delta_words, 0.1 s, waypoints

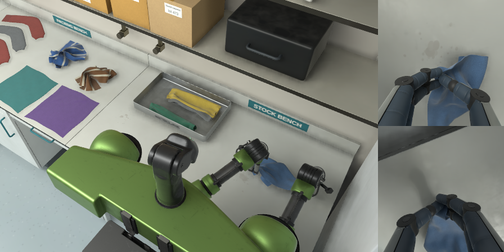R 479 1369 773, 3 100 5, -70 5 -71, 0, tips 0 -4 144, 12 0 145, -12 4 147. L 274 1362 887, 2 100 3, 44 -3 90, 0, tips 0 5 141, 12 -6 144, -12 -6 144. Base. Camera 1437, -1 77 64, 100 1 0

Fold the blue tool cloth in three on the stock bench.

R left 2 up 16 away 4 tipaway 0t500519489i500487493m500483491 L left 1 up 15 away 7 tipaway 0t500489495i500509496m500510496 B500499500
